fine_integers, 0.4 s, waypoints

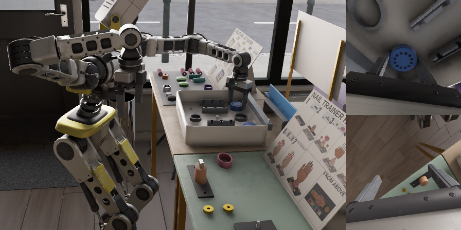R 295 -360 265, 0 0 -100, 0 100 0, 110. L 502 308 48, 0 1 -100, -90 43 1, 63. Base. Camera 765 -1352 740, -29 86 -42, 94 34 4
29486,-35974,26500,-5,-31414,24,11000,50206,30773,4795,-16773,26559,104,6333,0,0,0

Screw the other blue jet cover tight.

29482,-35974,26510,3,-31413,21,11000,50224,30746,4842,-18019,25711,-30,6333,-1,-1,2
